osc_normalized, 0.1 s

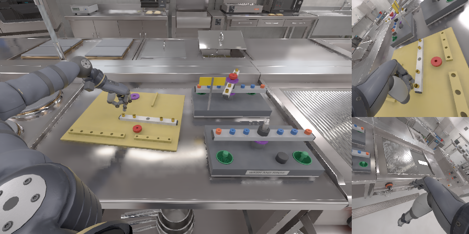R 457 -329 351, 0 0 -100, 100 0 0, 96, tips 15 -12 123, 21 106 124, 4 106 125, -13 107 122, -28 104 102. L 404 609 64, 0 0 -100, -89 46 0, 0, tips 21 -44 80, 17 -49 125, 6 -44 74, -10 -40 66, -22 -39 60. Base. Head 41 39. Camera 113 56 499, 58 51 -63, 66 -75 0

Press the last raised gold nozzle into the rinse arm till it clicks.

[0.000, 0.000, 0.000, 0.000, 0.000, 0.000, -1.00, 0.000, 0.000, 0.000, 0.000, 0.000, 0.000, 0.000, 0.000, 0.000, 0.000, 0.000, 0.000, 0.000, 0.000, 0.000, -0.007, 0.009, -0.050, 0.000, 0.000, 0.000, 1.00, 0.000, 0.000, 0.000, 0.000, 0.000, 0.000, 0.000, 0.000, 0.000, 0.000, 0.000, 0.000, 0.000, 0.000, 0.000, 0.000, 0.000, 0.000, 0.000, 0.000]
